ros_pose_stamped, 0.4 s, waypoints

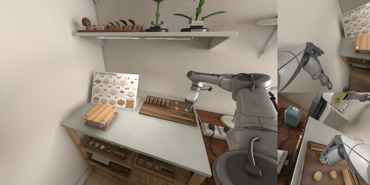R 481 -645 66, 0 0 -100, -34 94 0, 0, tips 18 45 133, 18 57 135, 7 48 68, -11 46 60. L 604 300 379, 0 0 -100, -100 0 0, 104, tips 9 10 133, 25 -112 135, 6 -113 135, -11 -113 131. Base. Head -27 30. Camera 136 -42 558, 77 -39 -51, -45 -89 0
right_pose: {position: {x: 0.4805, y: -0.6455, z: 0.0662}, orientation: {x: 0.175, y: -0.985, z: 0.000, w: 0.002}}
right_gripper: {position: 0.0000}
right_thumb: {thumb_x: 0.0177, thumb_y: 0.0450, thumb_z: 0.1335}
right_index: {index_x: 0.0181, index_y: 0.0575, index_z: 0.1351}
right_middle: {middle_x: 0.0069, middle_y: 0.0485, middle_z: 0.0678}
right_ring: {ring_x: -0.0108, ring_y: 0.0462, ring_z: 0.0602}
left_pose: {position: {x: 0.6042, y: 0.2999, z: 0.3792}, orientation: {x: -0.707, y: 0.707, z: 0.002, w: 0.000}}
left_gripper: {position: 0.1037}
left_thumb: {thumb_x: 0.0088, thumb_y: 0.0099, thumb_z: 0.1331}
left_index: {index_x: 0.0249, index_y: -0.1125, index_z: 0.1348}
left_middle: {middle_x: 0.0065, middle_y: -0.1126, middle_z: 0.1353}
left_ring: {ring_x: -0.0114, ring_y: -0.1133, ring_z: 0.1313}
base: {forward: 0.0000, left: 0.0000, turn_left: 0.000}
head: {pan: -0.467, tilt: 0.528}

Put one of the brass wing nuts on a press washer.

right_pose: {position: {x: 0.5203, y: -0.5086, z: 0.1006}, orientation: {x: 0.015, y: -0.999, z: 0.019, w: 0.033}}
right_thumb: {thumb_x: 0.0217, thumb_y: 0.0830, thumb_z: 0.1115}
right_index: {index_x: 0.0261, index_y: 0.0184, index_z: 0.1100}
right_middle: {middle_x: 0.0068, middle_y: 0.0482, middle_z: 0.0676}
right_ring: {ring_x: -0.0108, ring_y: 0.0454, ring_z: 0.0609}
left_pose: {position: {x: 0.6040, y: 0.3008, z: 0.3791}, orientation: {x: -0.707, y: 0.707, z: 0.002, w: 0.000}}
